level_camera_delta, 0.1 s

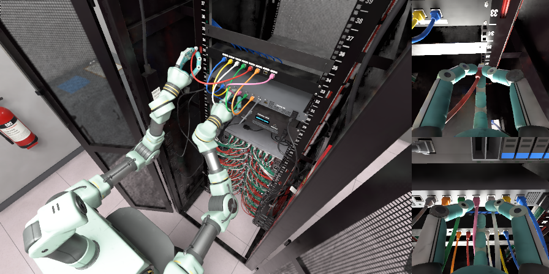R 114 579 709, 57 -16 81, -75 -49 44, 21, tips 0 -21 147, 16 9 145, -14 9 144. L -57 400 746, 49 -46 74, -59 45 67, 8, tips 0 11 145, 13 -7 147, -9 -4 146. Base. Camera 1965, -2 77 64, 100 2 0

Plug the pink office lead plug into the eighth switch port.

R519502515486502510510t500500500i503502502m487503507 L505504507500500500503t498482489i471516477m521512485 B500500500
